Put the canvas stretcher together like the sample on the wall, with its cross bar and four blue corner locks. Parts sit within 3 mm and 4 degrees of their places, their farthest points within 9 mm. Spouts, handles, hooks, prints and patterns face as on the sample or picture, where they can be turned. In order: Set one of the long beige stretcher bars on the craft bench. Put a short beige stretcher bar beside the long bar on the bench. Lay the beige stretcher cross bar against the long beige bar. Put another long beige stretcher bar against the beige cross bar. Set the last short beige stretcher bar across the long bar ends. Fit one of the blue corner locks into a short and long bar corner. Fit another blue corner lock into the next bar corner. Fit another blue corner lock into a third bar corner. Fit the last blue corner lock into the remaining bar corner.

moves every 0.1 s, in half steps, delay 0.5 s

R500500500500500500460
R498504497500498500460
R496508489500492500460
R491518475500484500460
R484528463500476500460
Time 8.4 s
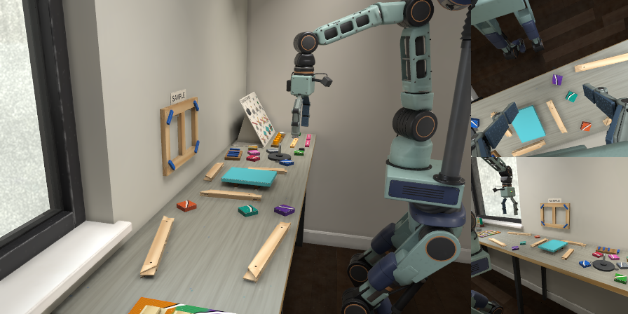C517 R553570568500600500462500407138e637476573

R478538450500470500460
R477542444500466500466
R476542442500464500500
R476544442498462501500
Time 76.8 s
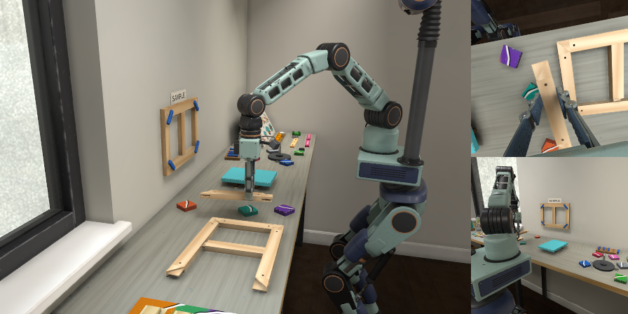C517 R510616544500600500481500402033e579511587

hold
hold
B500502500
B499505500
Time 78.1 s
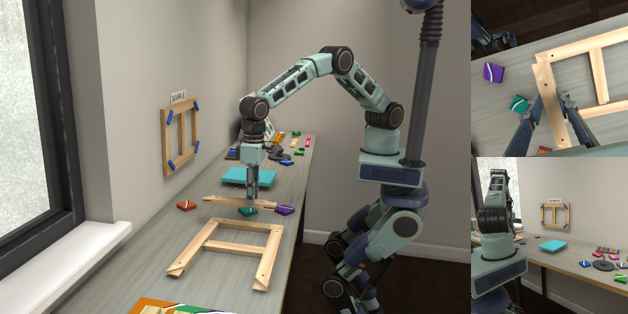C517 R511616531500600500473500404033e579514576

B494534500
B493536500
B493538500
B492539501
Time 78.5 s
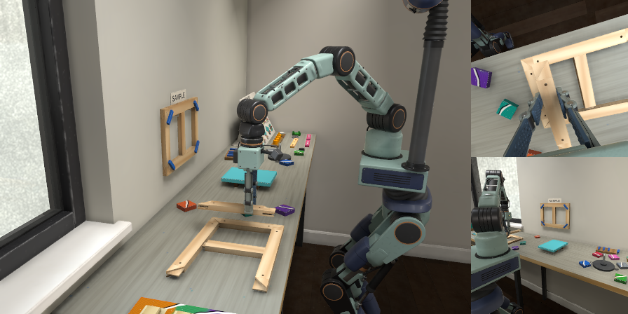C517 R509616519500600500473500404033e577514566

B492539501
B492539500
B493538500
B493539500
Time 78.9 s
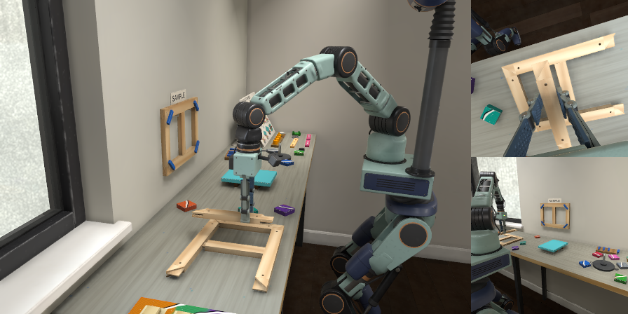C517 R506616504500600500473500404033e574514551

B493538501
B493537501
B493535500
B494533500
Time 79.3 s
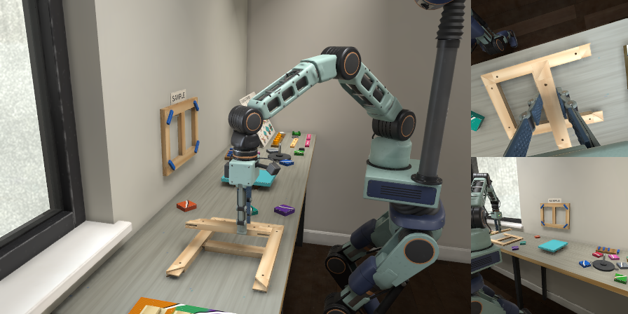C517 R503616485500600500473500404033e571514530

B494531500
B494528500
B495526500
B496523501
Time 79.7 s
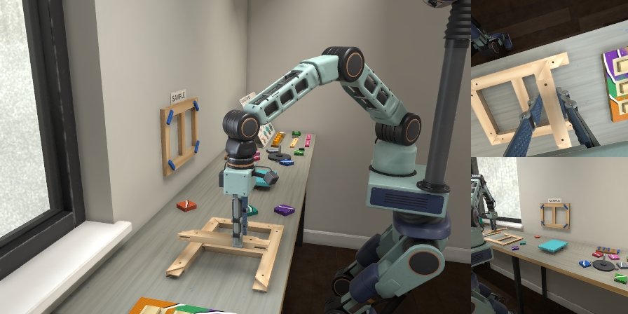C517 R500616470500600500474500404033e568514517

B496521501
B497517500
B497513500
B498510500
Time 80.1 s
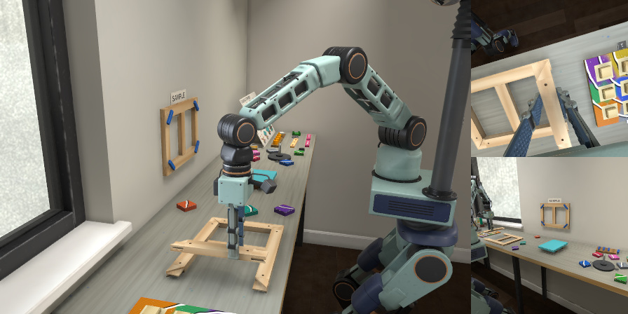C517 R498616457500600500473500404033e566514504

B499507500
hold
hold
hold
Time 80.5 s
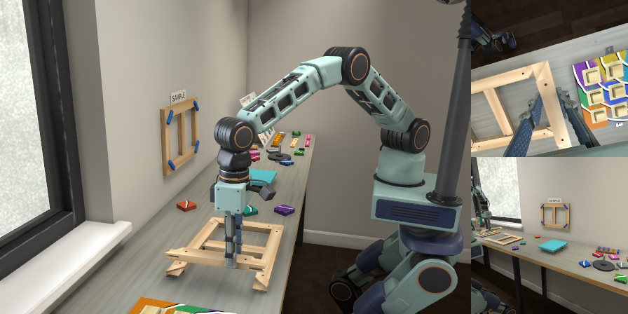C517 R496616448500600500474500404033e564514493

hold
hold
R501512502
R500528504
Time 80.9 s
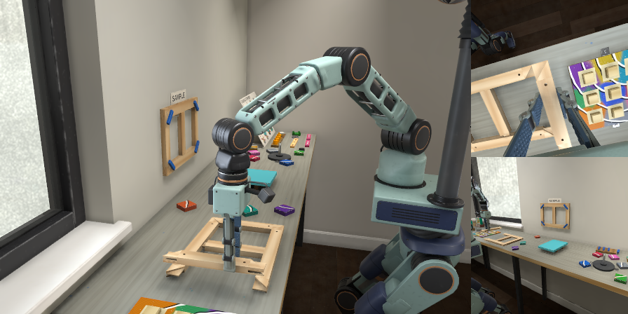C517 R496616446500600500474500404033e564514491

R501552506
R501564506
R501562506
R499548503
R501538502
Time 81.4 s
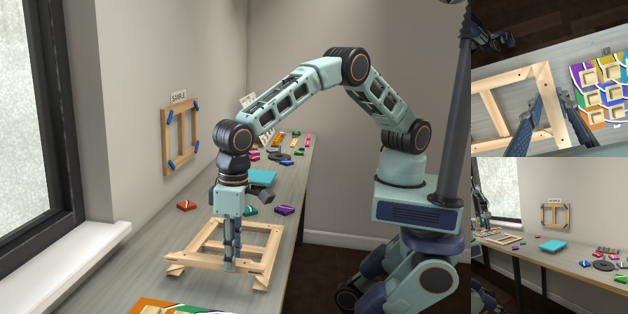C517 R496618447500600500474500404033e564514491

R500528500
R500514500
R500504500
hold
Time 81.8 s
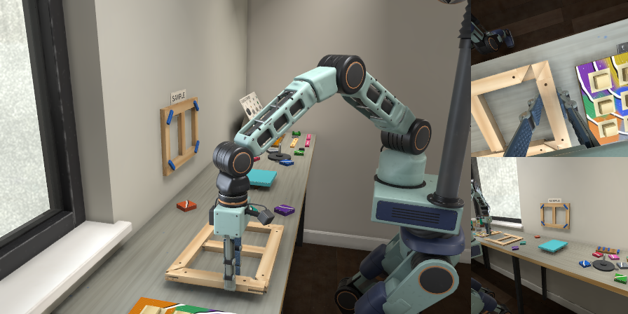C517 R496630448500600500474500404033e561518490

hold
R501502502
R503502505
R502502508
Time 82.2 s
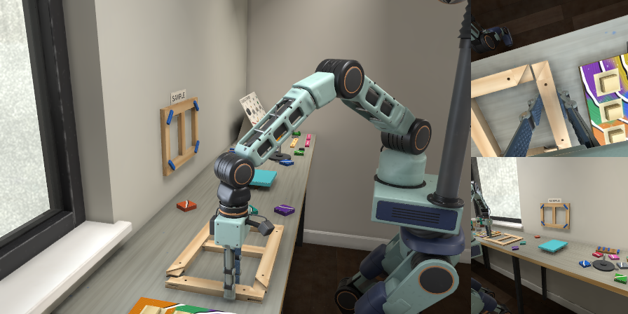C517 R496635448499600500474500404033e560521489

R503502510
R501502511
R501502511499500498518
R502502508
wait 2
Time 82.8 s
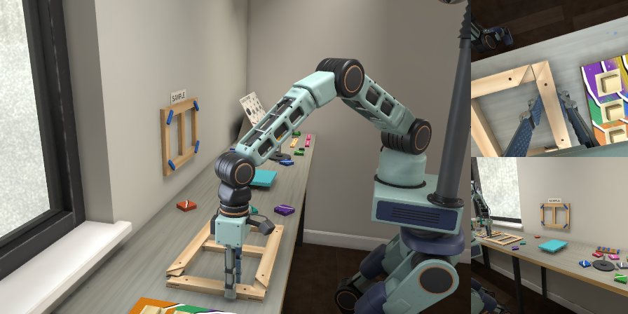C517 R496635449499600500474500403033e560520489

hold
hold
R499496498
R499486498
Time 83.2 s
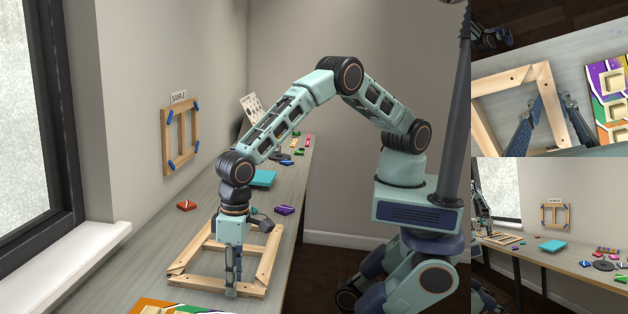C517 R497635451500600500474499403039e560519491

R504474500502500499540
R530468504506502499540
R556470505512504498539
R564490507514504497500
R554514506511504496500
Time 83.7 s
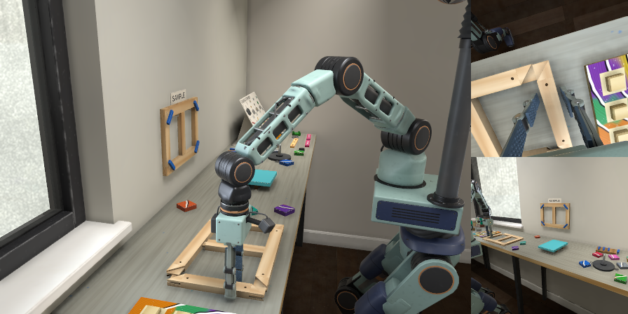C517 R497635451500600499474499403051e560519491

R532530504507502496500
R513530502
R504526502
R503520505500500500493
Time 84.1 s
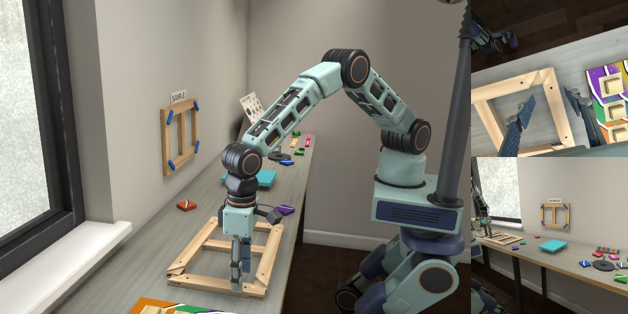C517 R505629451501600505472505404084e566513489

R503518505
R504522507500500500484
R504522507499498498500
R508522514499496498479
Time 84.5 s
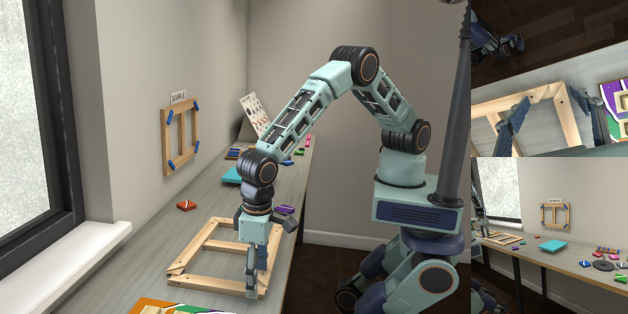C517 R510633452503600509471510405092e567514487

R509522516
R505524504497498499487
R504522502499498498500
R503524501501498497476
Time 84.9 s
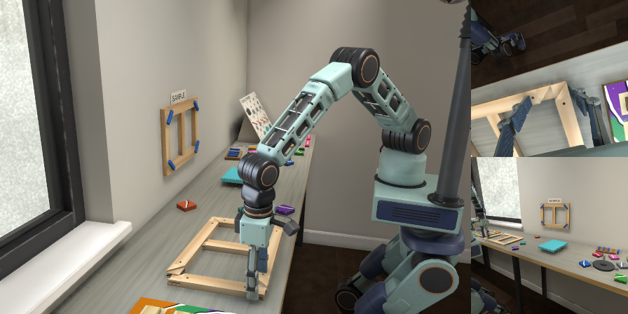C517 R511634453502599511471511405086e567514486

R501526495501498497500
R500526493501500497481
R501530495499500498500
hold
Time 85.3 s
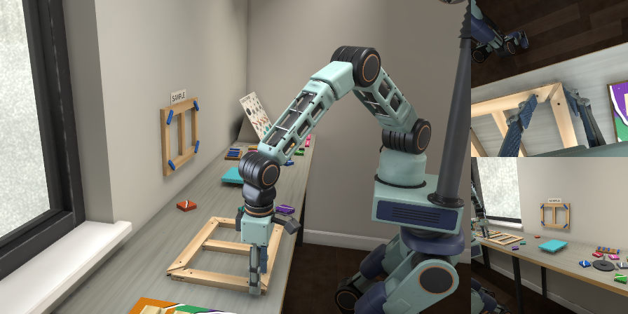C517 R512633455503599514472514405064e568514486

hold
R502526499
R502522499
R502520499
